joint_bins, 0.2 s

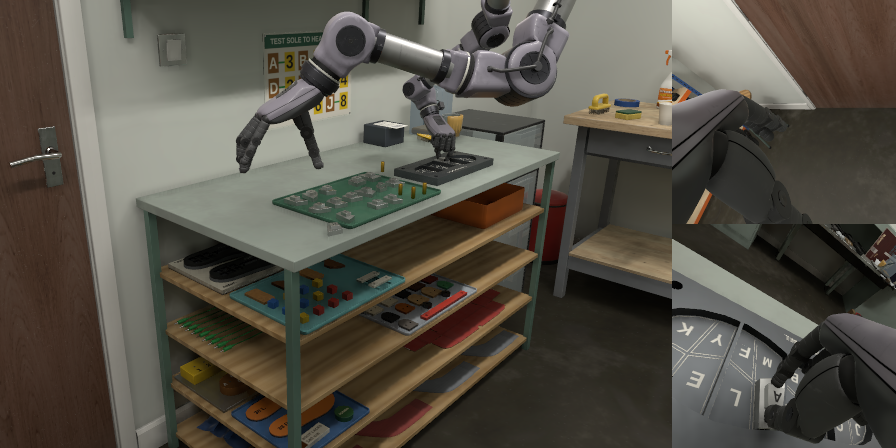R joints -15 44 56 75 -86 -157, 93 -564 891, 1 -1 -100, -52 86 -1, 8, tips 15 30 124, 22 61 126, 5 45 63, -12 43 56, -28 40 51. L joints 22 22 85 23 -70 -2, 593 425 1133, 0 0 -100, -100 0 0, 96, tips 15 12 123, 26 -105 124, 5 -106 125, -16 -106 122, -40 -102 103. Torso joints 727. Base. Camera 559 1398 1389, -5 -94 -35, -100 5 1

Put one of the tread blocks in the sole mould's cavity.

130 126 125 125 128 128 0 128 128 128 128 128 128 128 128 128 128 128 128 128 128 128 128 128 128 128 128 128 255 128 128 128 128 128 128 128 128 128 128 128 128 128 128 128 128 128 128 128
